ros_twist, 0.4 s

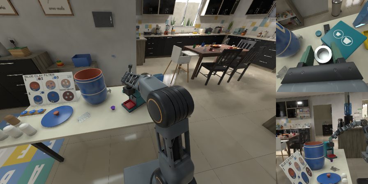R 654 84 283, 82 -8 -57, -11 -99 -1, 50. Base. Camera 24 148 666, 77 -17 -62, -22 -98 0

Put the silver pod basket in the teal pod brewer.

twist: {linear: {x: -0.001, y: -0.002, z: -0.011}, angular: {x: 0.00, y: 0.00, z: 0.00}}
gripper: {position: 0.041}
cmd_vel: {linear: {x: 0.000, y: 0.000}, angular: {z: 0.000}}
